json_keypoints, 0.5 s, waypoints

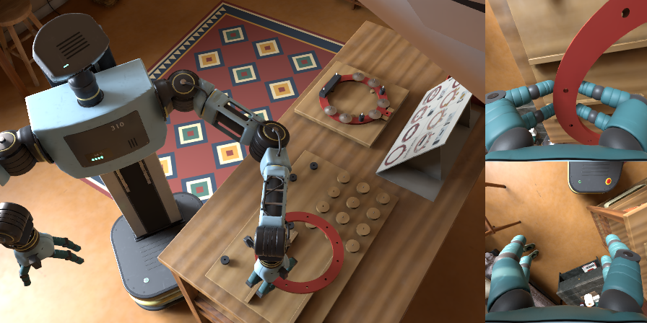R 355 -242 214, 0 0 -100, 0 100 0, 112, tips 19 -66 131, 19 66 131, -19 66 131, -19 -66 131. L 575 255 85, 1 -1 -100, -35 94 -1, 22, tips 19 19 108, 19 -19 108, -19 -19 108, -19 20 108. Base. Camera 989 82 1248, -56 18 -81, 40 92 -7
{"right": {"points": [355.6, -242.6, 334.0, 355.4, -308.2, 213.9, 355.3, -176.5, 214.1], "thumb": [18.6, -65.9, 131.1], "index": [18.6, 65.7, 131.2], "middle": [-18.6, 65.7, 131.2], "ring": [-18.6, -65.7, 131.2]}, "left": {"points": [573.2, 255.7, 204.9, 567.4, 274.3, 84.6, 582.1, 234.9, 85.1], "thumb": [18.5, 18.8, 107.7], "index": [18.6, -19.4, 108.1], "middle": [-18.6, -19.1, 108.0], "ring": [-18.6, 19.5, 108.1]}, "base": [0.0, 0.0, 0.000]}

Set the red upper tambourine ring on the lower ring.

{"right": {"points": [355.5, -242.6, 334.1, 355.4, -308.3, 214.0, 355.3, -176.6, 214.1], "thumb": [18.6, -65.8, 131.2]}, "left": {"points": [422.1, 406.0, 210.2, 416.6, 418.5, 90.1, 426.2, 392.7, 90.2], "thumb": [18.5, 7.6, 100.4], "index": [18.6, -1.2, 94.9], "middle": [-18.6, -1.0, 94.8], "ring": [-18.6, 1.4, 94.9]}, "base": [-0.2, 0.1, 0.000]}
